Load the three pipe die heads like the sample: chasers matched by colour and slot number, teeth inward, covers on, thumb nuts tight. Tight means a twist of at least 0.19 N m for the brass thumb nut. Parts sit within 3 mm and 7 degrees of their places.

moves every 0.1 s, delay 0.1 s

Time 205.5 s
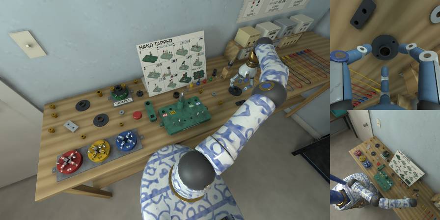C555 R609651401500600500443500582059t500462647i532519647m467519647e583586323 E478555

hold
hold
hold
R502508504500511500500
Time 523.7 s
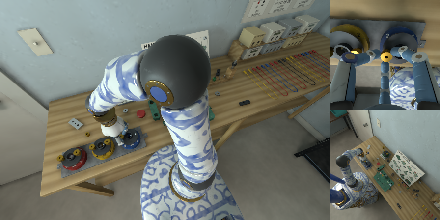C555 R446648313500600500600500495024t500482644i520510646m483510644e501531285 E478555

R501500499500446500500
R501500499500443500500e504500506
R501500500500442499500i501501500
R501500500500441499500
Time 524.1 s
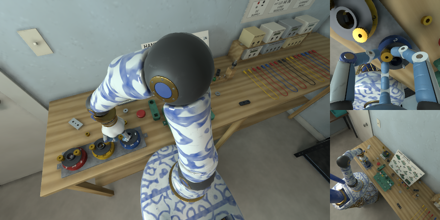C555 R447648312500600500574500567026t500481644i521510646m482511644e503531287 E478555

R501500500500441500500t500498501m499501501
R502500500500442500500t500497501i501501500m498501501
R501500501500442500500
R501500501500442499500t500497501m497501501
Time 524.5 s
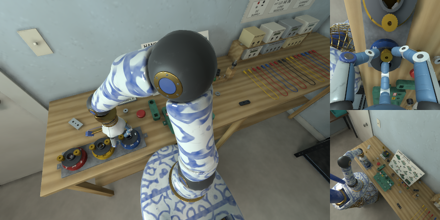C555 R447648312500600500497500600029t500479645i522511646m481511645e504531288 E478555

R501500501501442499500t500497502i500501501
R501499501501441500500t500497502i500501501
R500499501500441500500t500498501m498501501
R500500501500442499500
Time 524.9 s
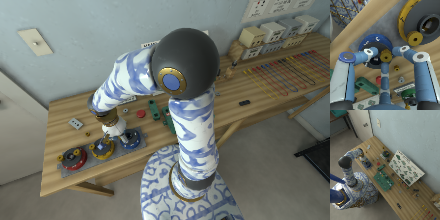C555 R447647313499600500422499562034t500475647i522512647m479512646e505531290 E478555

R500500501500442499500e504502511
R500500501500442499500
R500500501500442499500
R499500501500442500500
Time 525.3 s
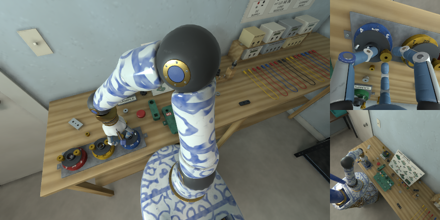C555 R447648313500600500402500481035t500475647i522513647m478513647e506532294 E478555

R499500501501441500500
R499500500501441500500
R499500500500442499500
R499501500500442499500
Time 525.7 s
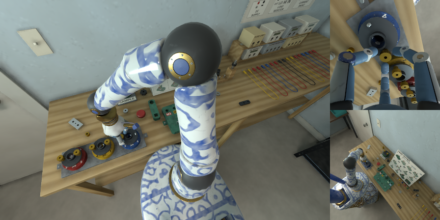C555 R447648313500600500451500413035t500475647i522513647m478513647e508533298 E478555

R499501500500455500500e506506516
R500501500500478500500
R500500500
hold
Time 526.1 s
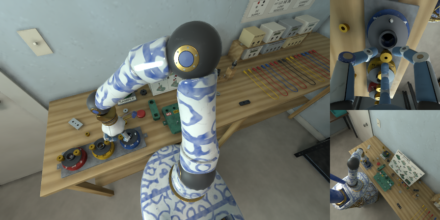C555 R447648313500600500501500400035t500475647i522513647m478513647e510535304 E478555

hold
Rt500505500i495497500m504498500
hold
Rt500505500m504498500
Rt500502500i499499500
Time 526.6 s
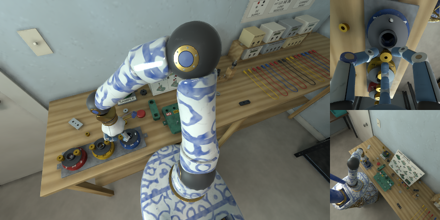C555 R447648313500600500500500400031t500477647i520512647m479512647e510535304 E478555

Rt500506497i491495495m509495496
Rt500514493i480489489m518489490
Rt500519489i473485482m524486483
Rt500512494i481489489m516491490
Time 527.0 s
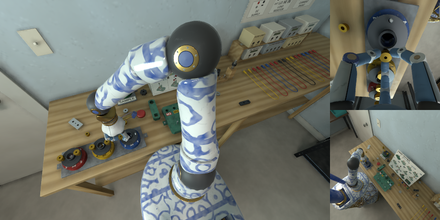C555 R447648313500600500500500400020t500483645i517509646m485509645e510535304 E478555

R500499500500512500500m516491490
R500499501500534501500i481489489m516491491
R501499501500550501500t500512494i480489488m516491490
R501499500500555500500t500514493i477488486m519489488
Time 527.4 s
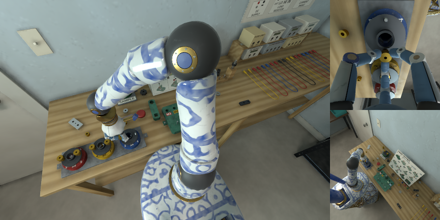C555 R447648313500600500487500401018t500483645i516509646m486509645e509534302 E478555

R501499500500556500500t500517491i475487483m521487485
R501499500500556501500t500519489i472485480m524486483
R501499499500556501500t500518490i473485481
R501499499499555500500
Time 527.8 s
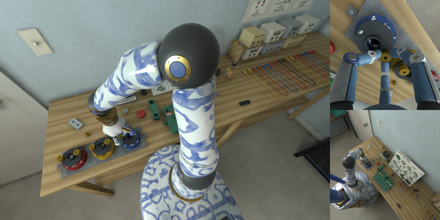C555 R447648313500600500413500450018t500484644i516509645m485508645e507533296 E478555

R501499499499555500500
R501499499500556500500
R501499498500556501500
R501499498500556501500
